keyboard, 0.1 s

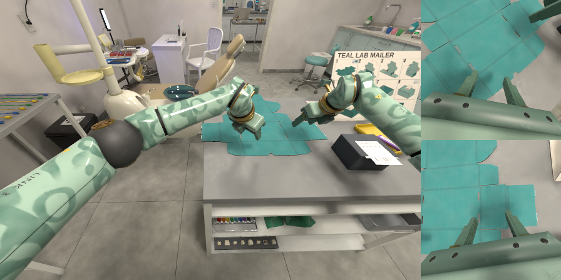R 368 369 496, -8 88 47, 98 -1 19, 62. L 146 364 432, 39 86 33, 66 0 -75, 56. Base. Head 0 43. Camera 1293, 0 68 73, 100 0 0

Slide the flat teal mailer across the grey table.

R> d1 f9 x40 L> d1 f9 x40
